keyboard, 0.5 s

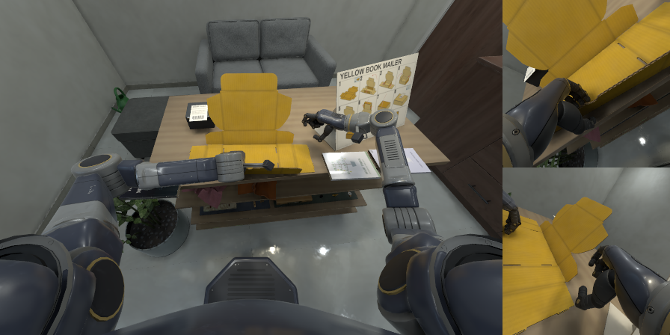R 229 466 506, -46 87 20, -66 -48 58, 29, tips 16 16 107, 16 78 108, 6 44 74, -10 40 66, -21 39 59. L -41 536 360, 0 100 4, 3 4 -100, 33, tips 15 -23 124, 21 -72 125, 4 -71 126, -13 -71 122, -28 -72 109. Base. Head 0 54. Camera 553, 0 81 58, 100 0 0

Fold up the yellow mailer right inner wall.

R> d15 f33 s57 k1 q23 l19 x1 L> x2 index -1 2 0 middle 0 0 -1
